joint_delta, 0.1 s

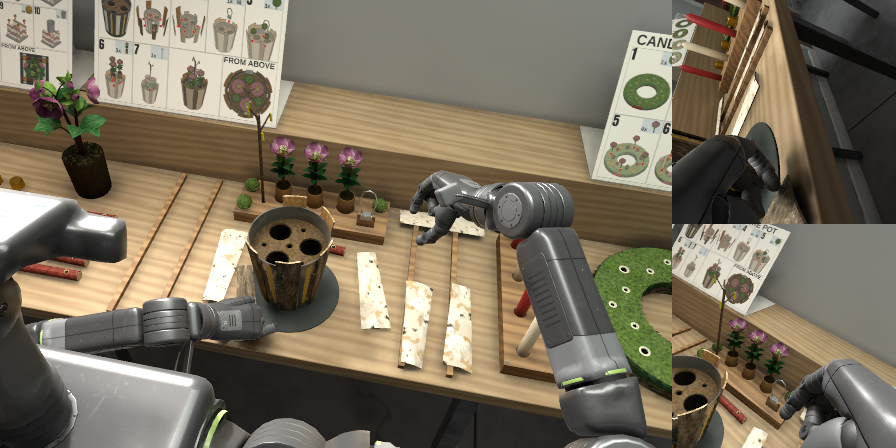R joints 132 84 -110 105 114 -60 10, 436 -340 1177, 5 39 -92, 95 28 16, 26, tips 15 18 124, 15 76 125, 6 43 74, -10 40 66, -21 39 60. L joints 36 19 -69 117 12 -69 -2, 380 -63 866, 50 8 -86, -28 96 -7, 25, tips 16 -19 107, 17 -73 108, 6 -45 65, -10 -42 57, -22 -41 52. Torso joints 326. Base. Camera -176 -280 1796, 68 8 -73, 17 -98 6

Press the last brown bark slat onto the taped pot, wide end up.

R500500500500500500500501t500500500i500500500m500500500r500500499l500500500 L481497488526472479512485t500497499i501504499m500501500r500500500l500500500 B500500500
